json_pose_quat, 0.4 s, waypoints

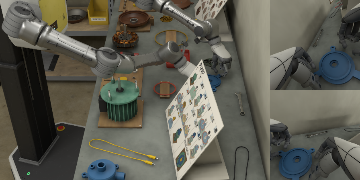R 778 134 15, 22 38 -90, 86 -52 -1, 10, tips 17 32 122, 18 69 123, 7 47 81, -11 43 71. L 843 244 11, -4 -6 -100, -85 52 0, 10, tips 17 -32 122, 18 -70 124, 7 -47 80, -11 -44 71. Base. Camera 1089 -1570 1246, -29 75 -59, 94 33 -4
{"right": {"position": [0.778, 0.134, 0.015], "rotation": [0.113, -0.849, -0.478, -0.195], "gripper": 0.010, "thumb": [0.017, 0.032, 0.122], "index": [0.018, 0.069, 0.123], "middle": [0.007, 0.047, 0.081], "ring": [-0.011, 0.043, 0.071]}, "left": {"position": [0.843, 0.244, 0.011], "rotation": [0.033, 0.490, -0.871, 0.019], "gripper": 0.010, "thumb": [0.017, -0.032, 0.122], "index": [0.018, -0.070, 0.124], "middle": [0.007, -0.047, 0.080], "ring": [-0.011, -0.044, 0.071]}, "base": [0.000, 0.000, 0.000]}

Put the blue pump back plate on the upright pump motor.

{"right": {"position": [0.780, 0.139, -0.001], "rotation": [0.112, -0.849, -0.478, -0.196], "thumb": [0.016, 0.032, 0.122], "index": [0.018, 0.069, 0.124], "middle": [0.007, 0.047, 0.080], "ring": [-0.011, 0.044, 0.072]}, "left": {"position": [0.840, 0.239, -0.005], "rotation": [0.032, 0.490, -0.871, 0.018], "thumb": [0.016, -0.032, 0.122], "index": [0.018, -0.069, 0.124], "middle": [0.007, -0.048, 0.080], "ring": [-0.011, -0.044, 0.072]}, "base": [0.000, 0.001, -0.001]}
